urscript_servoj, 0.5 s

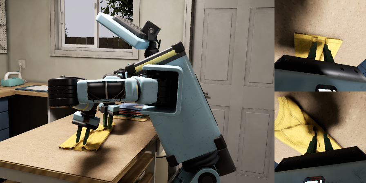R joints 110 37 -95 134 76 -90 37, 353 -132 881, 8 -5 -100, -86 49 -10, 23. L joints 117 36 -104 130 68 -81 9, 401 126 878, 23 1 -97, 97 3 23, 22. Torso joints 412. Base. Camera -34 1278 1291, 16 -98 -15, -99 -17 3
servoj([1.9206, 0.6513, -1.6661, 2.3344, 1.3210, -1.5705, 0.6422]) # right
rq_move(201) # right
servoj([2.0500, 0.6361, -1.8203, 2.2772, 1.1944, -1.4120, 0.1570]) # left
rq_move(203) # left
set_torso([0.412])
set_base([0.000, 0.000, 0.0000])

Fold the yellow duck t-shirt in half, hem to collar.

servoj([1.9641, 0.6720, -1.5842, 2.3235, 1.4842, -1.5799, 0.6003]) # right
rq_move(176) # right
servoj([2.1017, 0.6628, -1.7502, 2.2479, 1.4297, -1.4314, 0.0595]) # left
rq_move(175) # left
